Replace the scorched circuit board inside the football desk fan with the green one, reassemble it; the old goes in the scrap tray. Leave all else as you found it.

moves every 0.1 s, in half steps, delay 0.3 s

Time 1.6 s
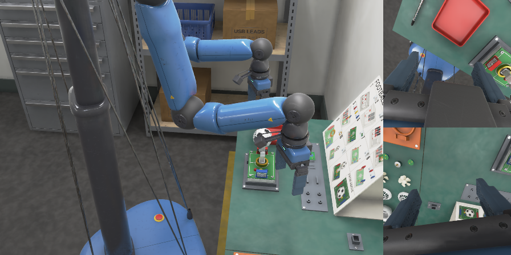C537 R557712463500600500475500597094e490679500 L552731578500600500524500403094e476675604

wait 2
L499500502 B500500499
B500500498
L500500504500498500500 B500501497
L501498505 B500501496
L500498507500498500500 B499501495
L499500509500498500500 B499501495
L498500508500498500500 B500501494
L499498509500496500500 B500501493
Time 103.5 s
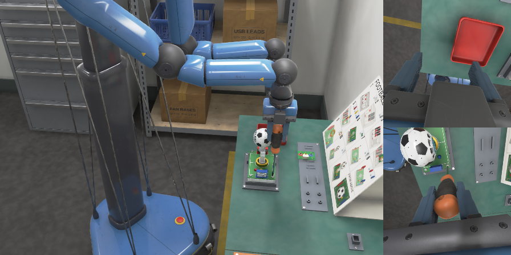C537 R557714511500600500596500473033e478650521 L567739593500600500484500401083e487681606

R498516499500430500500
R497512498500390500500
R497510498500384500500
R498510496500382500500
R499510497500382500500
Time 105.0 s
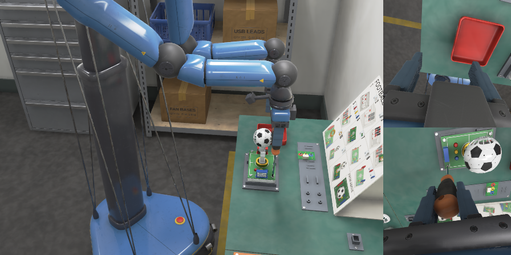C537 R557716511500600500499500600033e479649521 L566739594500600500484500401083e487681606

R502510501498382499500
R502510501500380500500
R500510500500382500500
R500508500500382500500
R499508502500382500500
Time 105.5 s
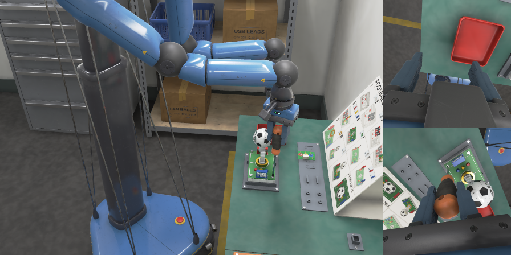C537 R558716511500600500409500542033e479648521 L566739594500600500484500401083e487681606

R499508502498390499500
R497508501499432497500
R498510499501476498500
hold
R501510498500498500500
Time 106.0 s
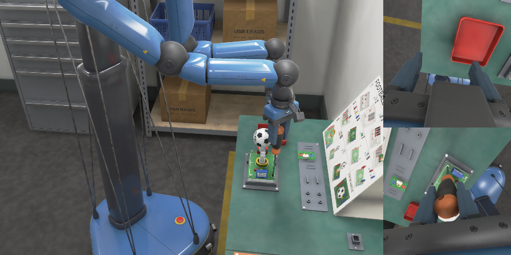C537 R558716511500600500421500439033e479648521 L567739593500600500484500401083e487681606

hold
hold
R500498500498510499500
R498490499498524499500
R501488498500552500500
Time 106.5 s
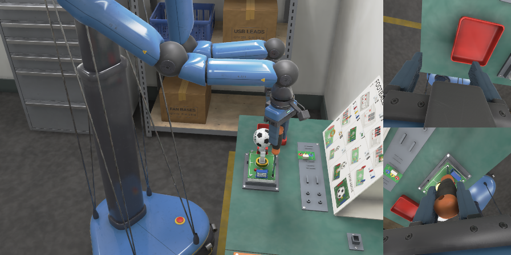C537 R558716511500600500428500430033e479648521 L566739593500600500484500401083e487681606

R501492498500582500500
R498496499500602500500
R498498499500612500500
R499500497500616500500
R499500497500616500500
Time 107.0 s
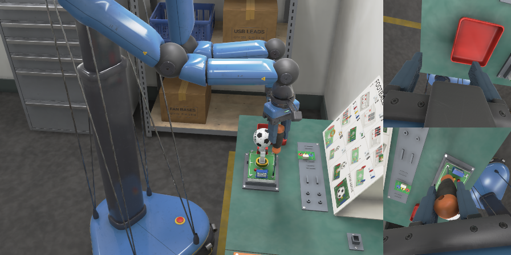C537 R558714511500600500411500455033e479649521 L567739593500600500484500401083e487681606

R498500499500616500500
R497498501500616500500
R497498501500618500500
R497498501500618500500
R497500501500616500500
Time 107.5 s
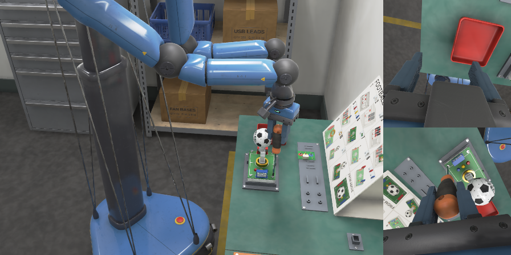C537 R558714511500600500418500558033e478649521 L567739593500600500484500401083e487681606

R497500501500616500500
R497500501500616500500
R499498502500618500500
R499498502500618500500
R499498502500616500500
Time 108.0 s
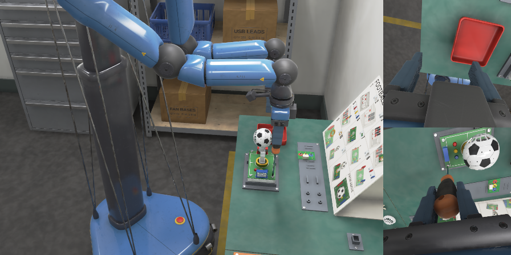C537 R557714511500600500527500596033e478650521 L567739593500600500484500401083e487681606

R498500503500616500500
R498500503500616500500
R501500503500616500500
R502500501500618500500
R502498501500618500500
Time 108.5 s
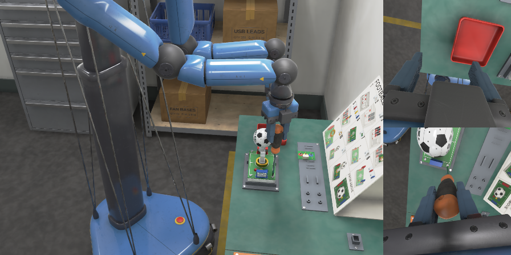C537 R557714511500600500599500517033e478650521 L567739593500600500484500401083e487681606

R502500501498600499500
R500508500498516499500
R498516499500430500500
R497512498500392500500
R497508498500384500500
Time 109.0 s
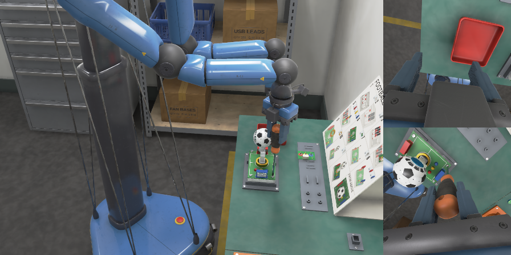C537 R557714511500600500562500422033e478650522 L567739593500600500484500401083e487681606

R498508496500382500500
R498508496500382500500
R499508497500382500500
R499508497498382499500
R499508497498382499500
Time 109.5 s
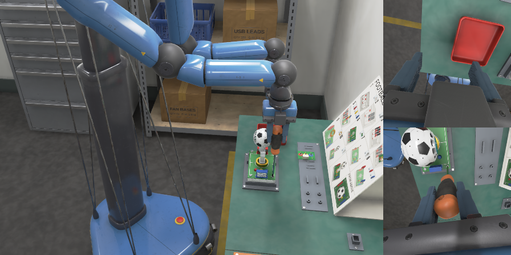C537 R557715511500600500600500501033e478650521 L566739594500600500484500401083e487681606

R499508497498382499500
R501508498498382499500
R502508497499382502500
R502508497500382500500
R501508498498382499500
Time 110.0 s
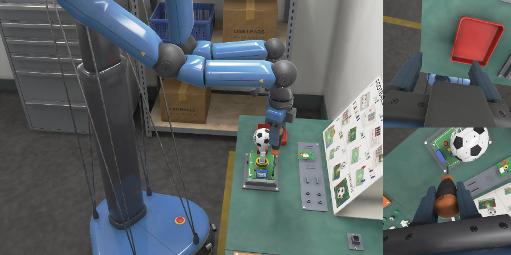C537 R557715511500600500552499585033e478650521 L566739594500600500484500401083e487681606

R500508500498382499500
R500508500498384499500
R502508501498382499500
R502508501498382499500
R500508500500382500500
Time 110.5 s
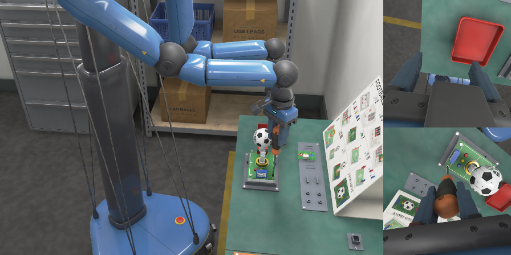C537 R557715511500600500445500584033e479649521 L567739593500600500484500401083e487681606

R500508500500382500500
R500508500500382500500
R499508502498390499500
R499508502498432499500
hold
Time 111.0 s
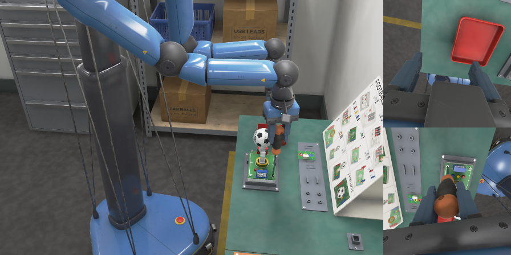C537 R558715511500600500403500476033e479648521 L567739593500600500484500401083e487681606

hold
hold
R499498497500508500500
R499488497500522500500
R499488497500554500500
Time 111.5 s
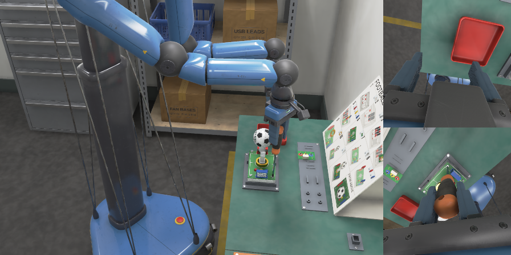C537 R558715511500600500428500431033e479648521 L566739593500600500484500401083e487681606

R500492500500584500500
R498498499500602500500
R498498499498612499500
R498498499500616500500
R500498500500616500500
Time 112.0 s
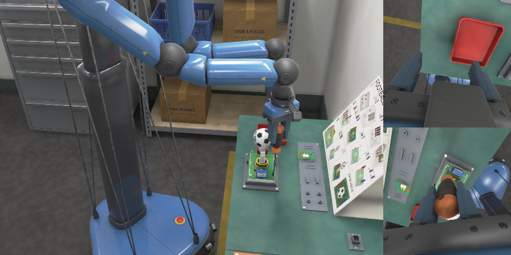C537 R558714511500600500407500464033e479649521 L567739593500600500484500401083e487681606

R499500497500616500500
R498500499500616500500
R498498499500616500500
R497498501500616500500
R497498501500618500500
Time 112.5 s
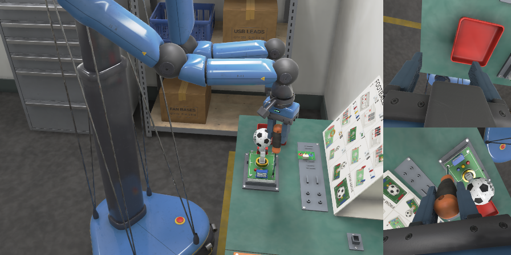C537 R558714511500600500425500566033e478649521 L567739593500600500484500401083e487681606

R497500501500618500500
R497500501500616500500
R498500503500618500500
R498500503500618500500
R499500502500616500500
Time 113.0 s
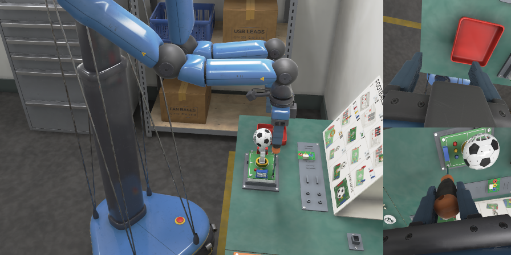C537 R557714510500600500527500596033e478650521 L567739593500600500484500401083e487681606

R499498502500616500500
R499498502500618500500
R501500503500616500500
R501500503500618500500
R502498501498618499500
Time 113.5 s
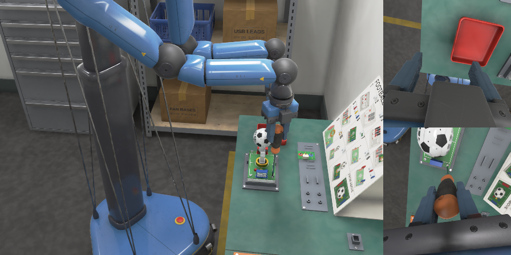C537 R557714511500600500599500517033e478650521 L567739593500600500484500401083e487681606

R502500501498600499500
R500510500500516500500
R498518499500430500500
R498512499500392500500
R497508498500384500500
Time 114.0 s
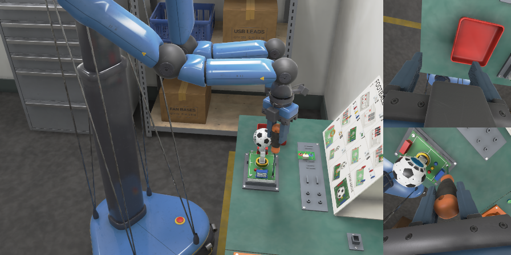C537 R557714511500600500562500422033e478650522 L567739593500600500484500401083e487681606

R498508496500382500500
R498508496500382500500
R498508496500382500500
R499508497500382500500
R499508497498382499500
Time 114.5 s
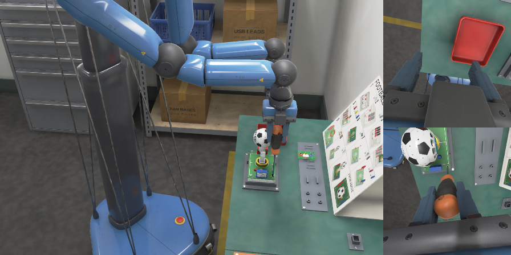C537 R557715511500600500599500490033e478649521 L566739594500600500484500401083e487681606

R499508497498382499500
R501508498498382499500
R501508498499382502500
R501508498498382499500
R501508498498382499500
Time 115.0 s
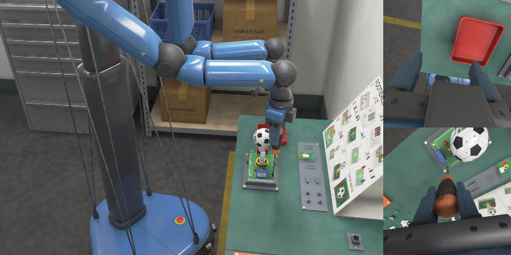C537 R557715511501600500542499591033e478650521 L566739594500600500484500401083e487681606

R501508498498382499500
R501508498498382499500
R501508498498382499500
R503508499498382499500
R502508501498382499500
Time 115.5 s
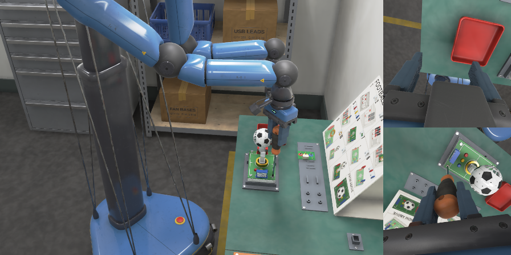C537 R557715511500600500437500577033e479649521 L566739594500600500484500401083e487681606

R502508501498382499500
R500508500498382499500
R500508500498390499500
R500508500498432499500
hold
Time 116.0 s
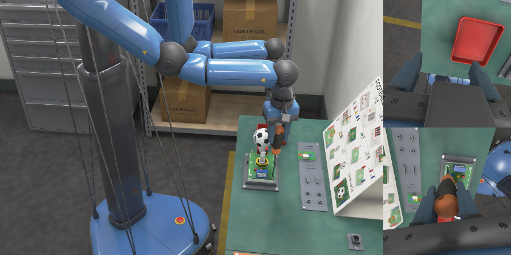C537 R558715511500600500403500477033e479648521 L566739593500600500484500401083e487681606

hold
hold
R499498497498508499500
R499488497498522499500
R499486497500552500500
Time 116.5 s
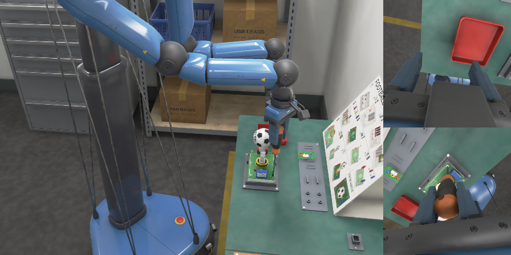C537 R558715511500600500428500431033e479648521 L566739594500600500484500401083e487681606

R500492500500584500500
R500498500500602500500
R498498499500612500500
R499498497500616500500
R499500497500616500500
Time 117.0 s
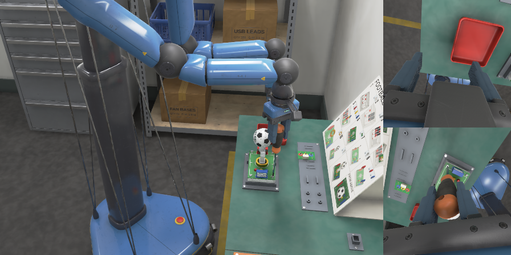C537 R558714511500600500407500464033e478649521 L567739593500600500484500401083e487681606

R498500499500616500500
R498498499500618500500
R497498501500618500500
R497498501500616500500
R497500501500616500500
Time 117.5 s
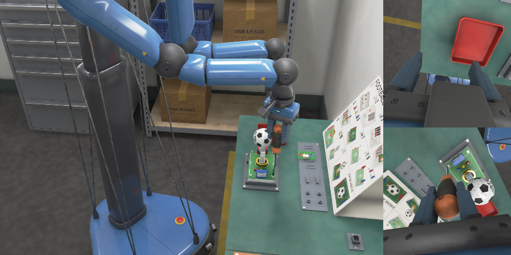C537 R558714510500600500425500566033e478649521 L567739593500600500484500401083e487681606

R497500501500618500500
R497500501500616500500
R499500502500616500500
R498498503500618500500
R498498503500618500500
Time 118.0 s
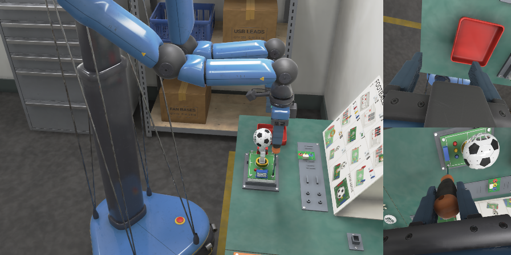C537 R557714510500600500517500599033e478650521 L567739593500600500484500401083e487681606

R499500502500616500500
R499500502501616498500
R501498503501616498500
R502498501500618500500
R502498501500618500500
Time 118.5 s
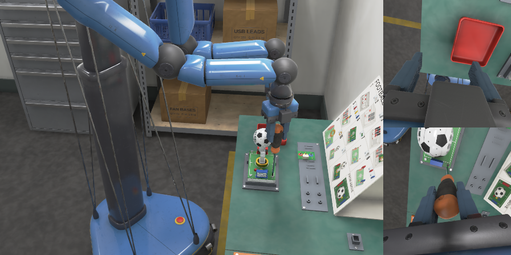C537 R557714511500600500599500517033e478650521 L567739593500600500484500401083e487681606

R499502502500600500500
R499512502500518500500
R498518499500428500500
R498512499500390500500
R497510498500384500500
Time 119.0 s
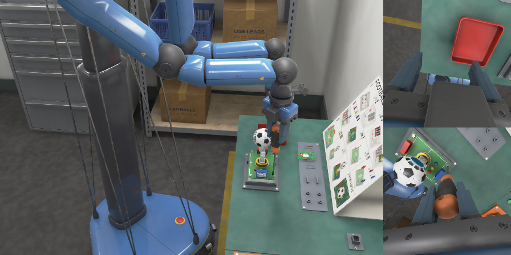C537 R557714511500600500562500422033e478650521 L567739593500600500484500401083e487681606

R499510497500382500500
R499510497500382500500
R499510497500382500500
R498510496500382500500
R499510497500382500500
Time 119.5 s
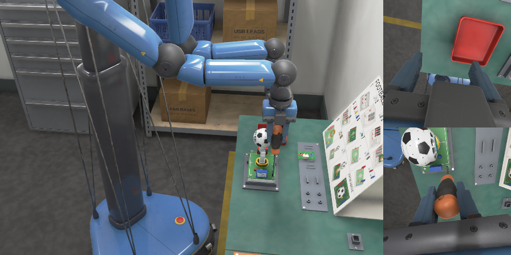C537 R557715511500600500599500490033e478649521 L566739594500600500484500401083e487681606

R499510497498382499500
R499510497498382499500
R499508497500382500500
R501508498499382502500
R501508498497382501500
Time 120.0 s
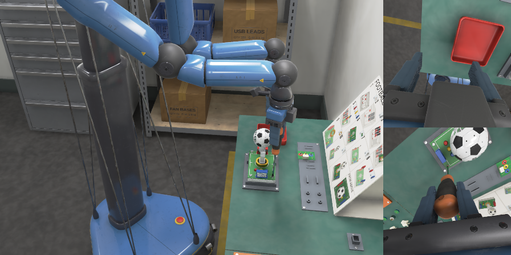C537 R557715511500600500542500591033e478649521 L566739594500600500484500401083e487681606

R501508498498382499500
R501508498498382499500
R500508500498382499500
R500508500498382499500
R500508500498382499500
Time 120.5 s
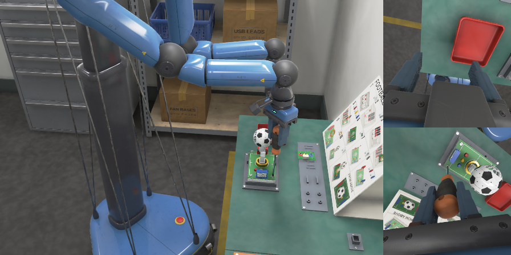C537 R557715511500600500446500584033e479649521 L567739594500600500484500401083e487681606

R500508500498382499500
R500508500498382499500
R500508500498390499500
R500508500498432499500
R501508498500476500500
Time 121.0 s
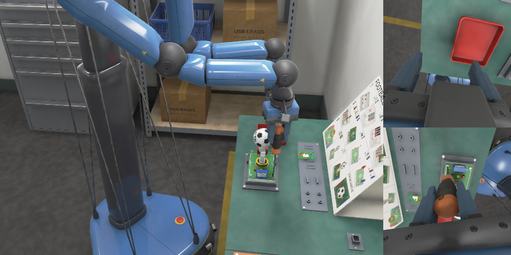C537 R558715511500600500403501476033e479649521 L566739593500600500484500401083e487681606

hold
hold
R498494499498500499500
R498480499498508499500
R501472498498550499500
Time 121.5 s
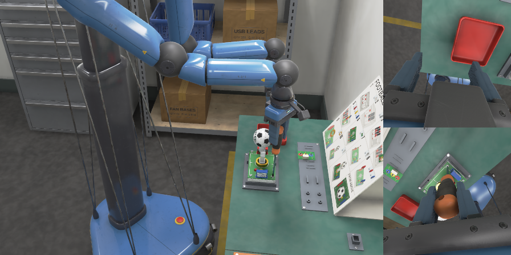C537 R558715511500600501428500430033e479648521 L566739593500600500484500401083e487681606

R498476499500594500500
R493478500500614500500
R486476501500618500500
R480478502500616500500
R473482502502616501500
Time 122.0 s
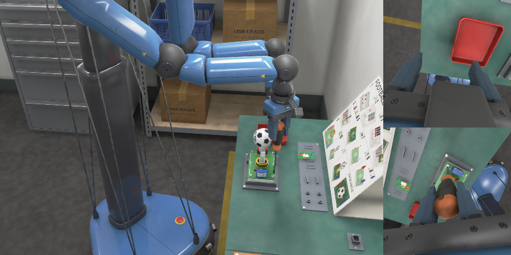C537 R558711511501600500412500452033e478650521 L567739593500600500484500401083e487681606

R465488504502616501500
R462494505500616500500
R464496506500618500500
R465496507502618501500
R468498506502616501500
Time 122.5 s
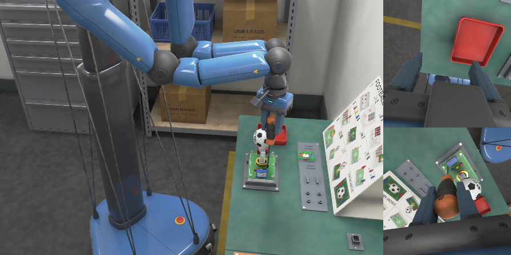C537 R551706511501600500425500566033e472656522 L567739593500600500484500401083e487681606

R472500504500616500500
R478500505500618500500
R482500506500618500500
R488504504502616501500
R492506502502616501500
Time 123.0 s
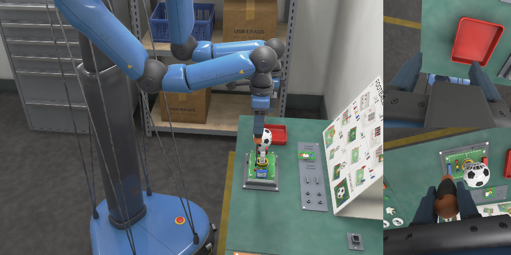C537 R542705513501600500527500596033e464663523 L567739593500600500484500401083e487681606

R496506502500618500500
R499504502500616500500
R499502502500616500500
R501502503500618500500
R501502503500618500500
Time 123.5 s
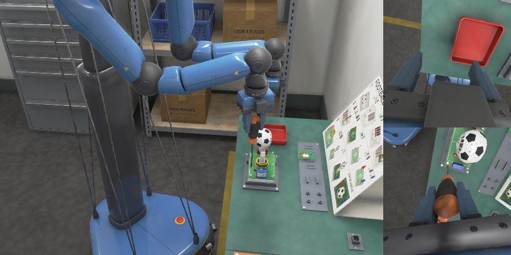C537 R539706514500600500599500517033e461665524 L567739593500600500484500401083e487681606

R502500501500608500500
R500498500500566500500
R500498500500522500500
R500500500500504500500
hold
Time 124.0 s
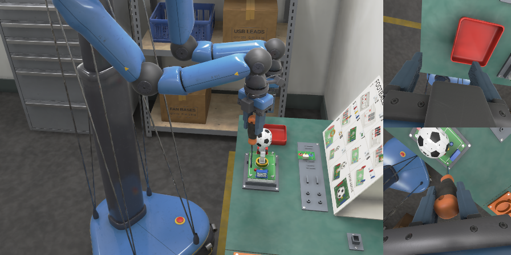C537 R539707514500600500568500426033e462665524 L567739593500600500484500401083e487681606

hold
R500520500
R500538500
R499536502
R500524500498492499500
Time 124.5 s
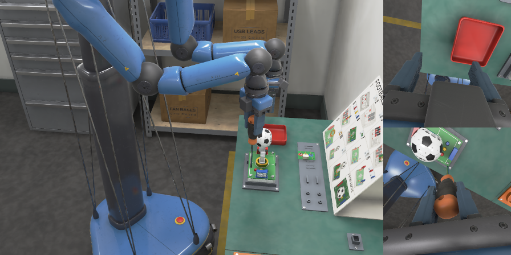C537 R539707514500600500552500414033e462665524 L567739593500600500484500401083e487681606

R498520499498450499500
R498520499500406500500
R498512499500388500500
R499510497500384500500
R499508497500382500500
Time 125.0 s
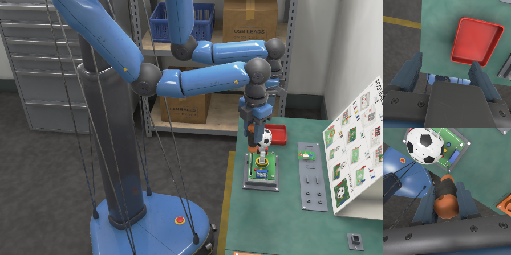C537 R539715514500600500565500424033e460666524 L567739593500600500484500401083e487681606

R500508496500382500500
R499508497500382500500
R499508497500382500500
R501508498498382499500
R501508498498384499500
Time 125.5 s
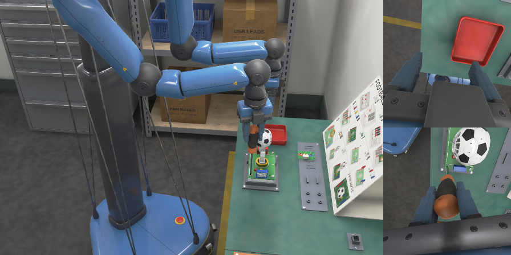C537 R539716514500600500597500524033e460665524 L566739593500600500484500401083e487681606

R502508497500384500500
R502508497500382500500
R501508498498382499500
R501508498498384499500
R503508499498384499500
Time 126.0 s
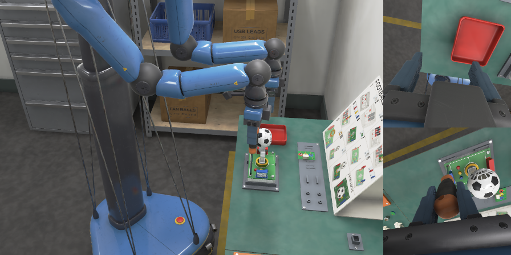C537 R539716514500600500521500598033e461665524 L566739594500600500484500401083e487681606

R502508501498382499500
R502508501498384499500
R500508500500382500500
R500508500500382500500
R500508500500384500500
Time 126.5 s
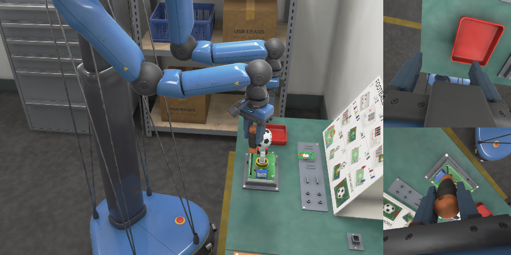C537 R540716514500600500421500561033e461665524 L566739594500600500484500401083e487681606

R500508500500384500500
R500508500498390499500
R498508499498432499500
hold
R499508497500496500500
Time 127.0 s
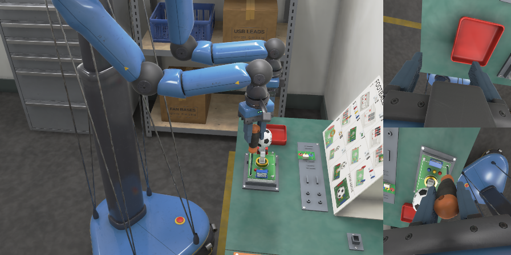C537 R540716514500600500406500466033e462665524 L566739594500600500484500401083e487681606

hold
hold
R500498500498510499500
R500490500498526499500
R501488498500554500500
